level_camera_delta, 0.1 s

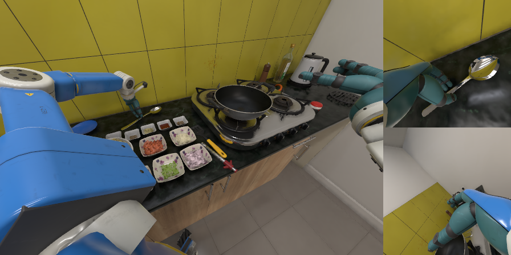R 296 105 304, -36 -3 93, 93 -6 36, 96, tips 15 -12 123, 21 106 124, 4 106 125. L -300 466 623, 33 92 -20, 67 -38 -64, 20, tips 15 -29 125, 21 -64 126, 4 -64 125. Base. Head 35 42. Camera 1399, 0 67 74, 100 0 0

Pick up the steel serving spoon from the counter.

R500500500500500500500 L500506499500500500499t500500500i500500499m500500500 B500500500 E499500
